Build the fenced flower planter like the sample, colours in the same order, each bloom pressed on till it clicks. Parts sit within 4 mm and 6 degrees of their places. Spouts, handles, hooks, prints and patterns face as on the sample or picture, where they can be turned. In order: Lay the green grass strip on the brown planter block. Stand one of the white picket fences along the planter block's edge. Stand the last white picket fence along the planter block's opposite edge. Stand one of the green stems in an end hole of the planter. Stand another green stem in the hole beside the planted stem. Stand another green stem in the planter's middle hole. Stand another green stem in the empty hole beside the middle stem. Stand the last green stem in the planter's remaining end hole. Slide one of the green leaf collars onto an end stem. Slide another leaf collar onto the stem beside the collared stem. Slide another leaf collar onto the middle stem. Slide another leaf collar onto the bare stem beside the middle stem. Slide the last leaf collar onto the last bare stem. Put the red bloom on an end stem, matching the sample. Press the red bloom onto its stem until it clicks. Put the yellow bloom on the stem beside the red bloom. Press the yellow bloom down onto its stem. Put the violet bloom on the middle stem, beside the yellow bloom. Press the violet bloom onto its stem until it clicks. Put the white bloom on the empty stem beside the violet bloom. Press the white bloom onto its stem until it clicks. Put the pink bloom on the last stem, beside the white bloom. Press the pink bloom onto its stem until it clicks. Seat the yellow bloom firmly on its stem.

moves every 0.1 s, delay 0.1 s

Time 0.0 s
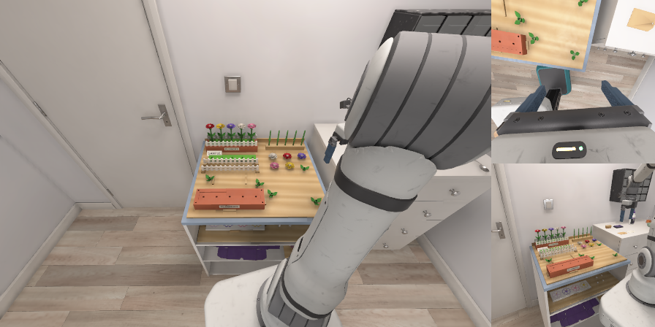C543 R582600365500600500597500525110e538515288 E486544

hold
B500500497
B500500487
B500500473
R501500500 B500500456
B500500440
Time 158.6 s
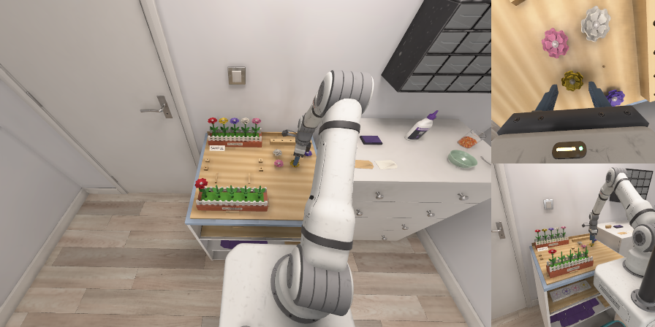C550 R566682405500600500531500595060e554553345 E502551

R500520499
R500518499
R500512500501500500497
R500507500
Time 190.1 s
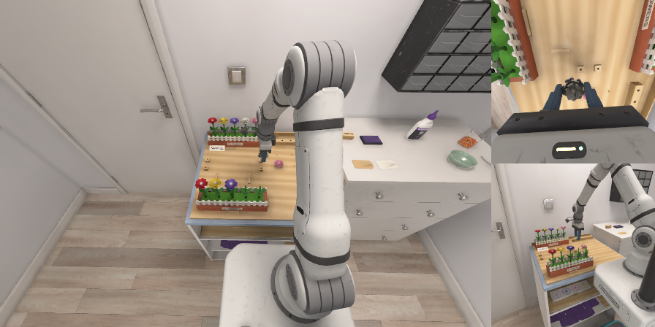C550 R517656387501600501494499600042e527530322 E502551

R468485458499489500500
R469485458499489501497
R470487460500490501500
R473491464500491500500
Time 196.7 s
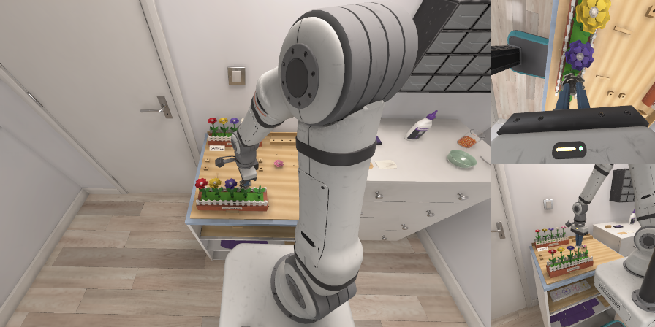C550 R499650351500600503469498595012e523518299 E502551

hold
R500516500
hold
R501517499
hold
hold
R500517500
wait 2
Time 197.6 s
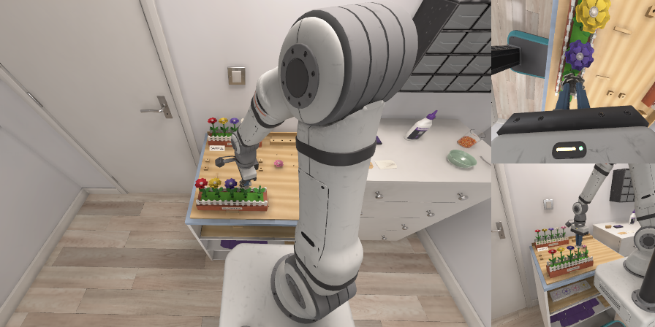C550 R499650351500600503469497595012e523518299 E502551

R500510500
R500503500
R500492500
R503481503500501500540
R513482515500505500540
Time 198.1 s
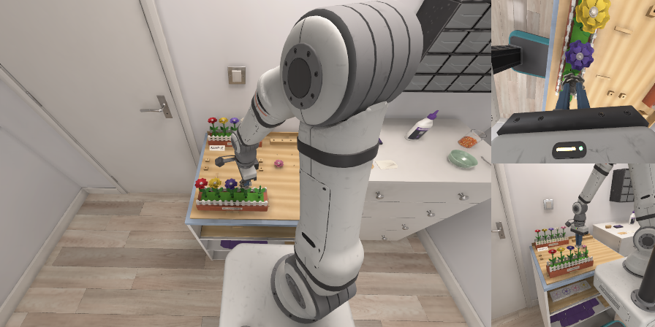C550 R500648350501600502470498595012e525517295 E502551

R524492530500509501540
R531506539500512501540
R533515540500512500532
R532520539500512499500
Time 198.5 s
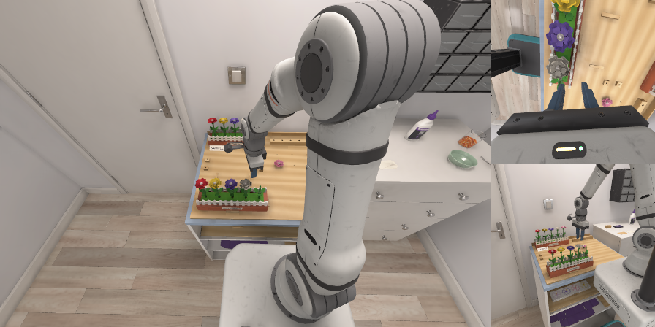C550 R510646362500600502483498598041e528519304 E502551

R531522539500512500500
R531524539500512500500
R531525538500512500500
R531526538500512500500
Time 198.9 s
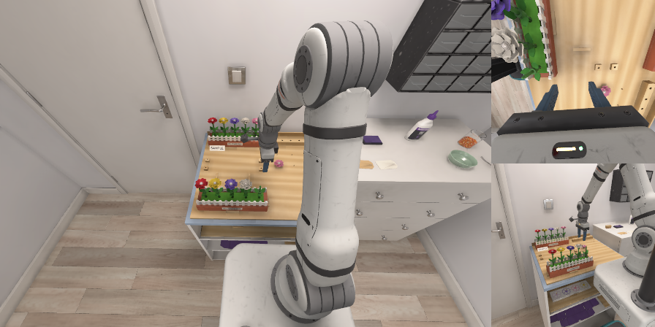C550 R525657381500600501502499600060e532528320 E502551

R530527537500512500500
R530528537500512499500
R528529535501512499500
R526530532501511500500
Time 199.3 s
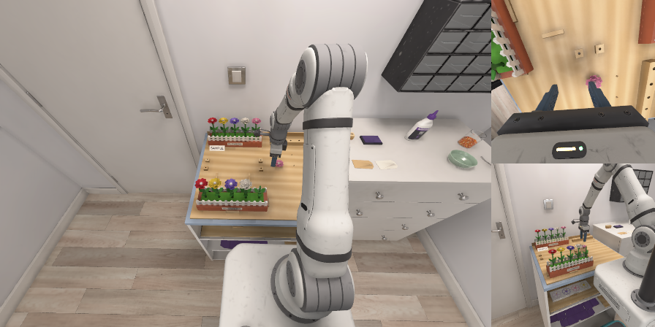C550 R536667395500600500518500598060e538540335 E502551

R523529528500510500500
R515523519500508500500
R508517510500505500500
R503508504501502500500
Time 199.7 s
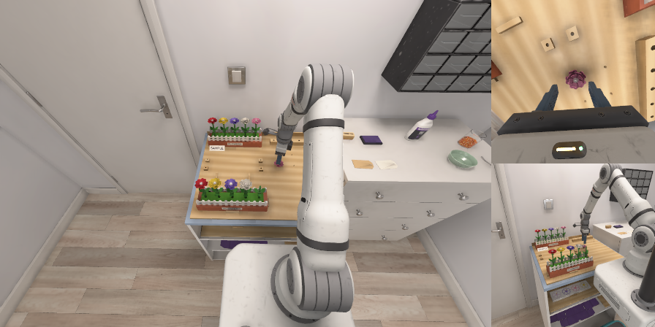C550 R544678405500600500531500595060e542550344 E502551

hold
hold
hold
hold
hold
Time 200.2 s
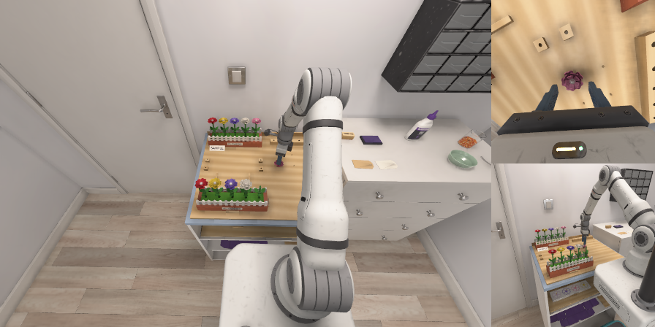C550 R544679406500600500532500595060e542551345 E502551

hold
R500505499
R500511499
R500517499
R501520499
R501518499
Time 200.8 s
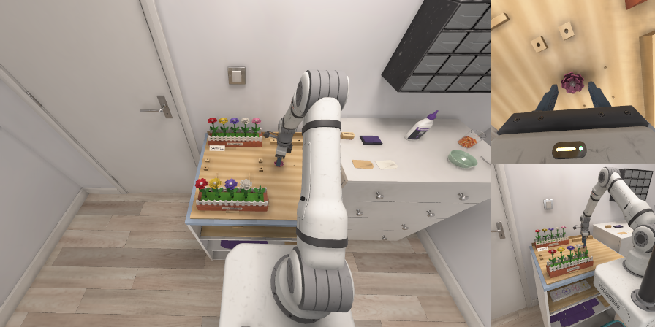C550 R544684405500600500531500595060e542554347 E502551

R500513500500501500497
R500506500
R500503500
hold
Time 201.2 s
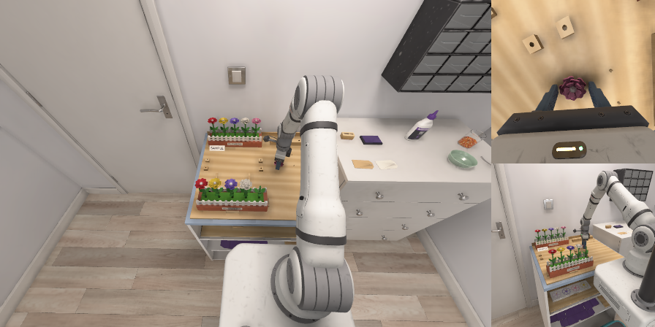C550 R545689405500600500532500595057e542557349 E502551

R500500500500500500497
hold
R500500500500500500497
R500500500
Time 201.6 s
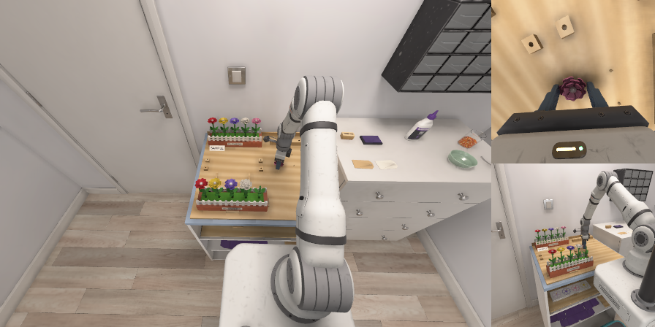C550 R545689405500600500532500595051e542557349 E502551

R500500500500500500497
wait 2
R500500500500500500497
R500498500
R500492500
